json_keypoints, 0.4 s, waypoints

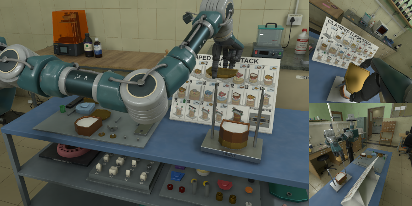R 398 -649 1135, -1 1 -100, 93 -36 -1, 82, tips 15 -3 125, 24 93 126, 7 96 125, -10 43 56, -22 42 51. Base. Camera -450 -696 1397, 86 29 -41, 31 -95 -2
{"arm": {"points": [399.0, -649.9, 1255.3, 350.4, -630.4, 1135.9, 445.6, -667.1, 1134.7], "thumb": [15.3, -2.5, 124.6], "index": [24.0, 92.6, 125.7], "middle": [6.8, 96.4, 125.1], "ring": [-10.0, 43.2, 55.6], "little": [-21.7, 41.5, 50.9]}, "base": [0.0, 0.0, 0.000]}

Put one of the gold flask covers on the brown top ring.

{"arm": {"points": [387.6, -709.7, 1224.5, 345.8, -694.2, 1104.8, 428.2, -724.8, 1104.3], "thumb": [17.1, 35.9, 123.1], "index": [22.6, 72.9, 125.5], "middle": [6.3, 77.7, 123.9], "ring": [-10.1, 43.5, 55.4], "little": [-21.3, 41.5, 50.9]}}
